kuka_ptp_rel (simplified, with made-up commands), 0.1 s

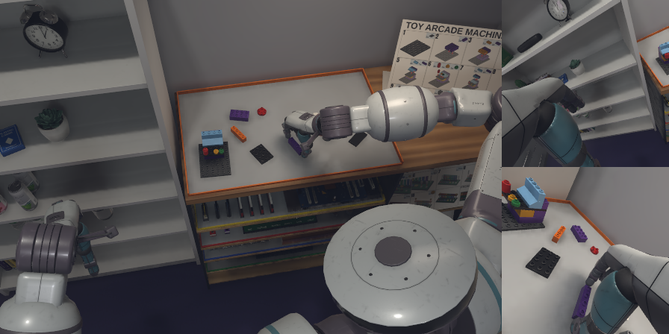R joints 146 58 -110 125 60 -65 71, 709 -190 32, 3 -1 -100, 100 9 3, 44, tips 21 14 153, 21 102 155, 8 54 93. L joints 53 91 21 120 91 -90 31, 561 472 275, 0 0 -100, -100 0 0, 119, tips 21 14 152, 30 -130 154, 6 -130 154. Torso joints 270. Camera 28 340 1183, 49 -26 -83, -47 -88 0

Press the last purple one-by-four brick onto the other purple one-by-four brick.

R: GRIP(43.7)
